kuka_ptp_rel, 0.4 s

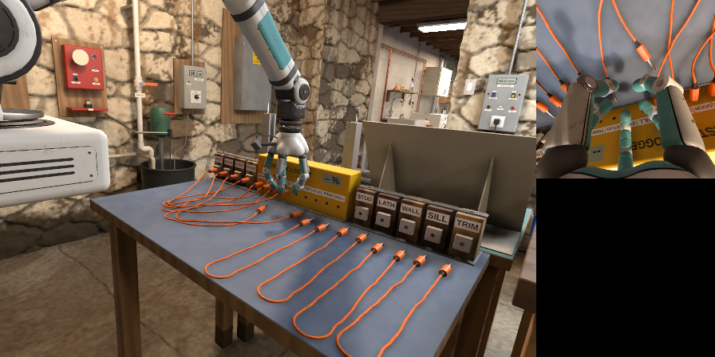R joints -1 47 86 1 45 -17, 674 10 843, 2 1 -100, 96 29 2, 44, tips 0 -30 147, 29 -9 147, 18 24 147, -18 25 147, -29 -9 147. Torso joints 664. Base. Camera 4 -519 1074, 72 65 -24, 68 -74 6

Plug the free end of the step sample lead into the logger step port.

PTP_REL {A1 2.90, A2 0.64, A3 -1.25, A4 0.17, A5 1.56, A6 3.37}
GRIP(43.9)
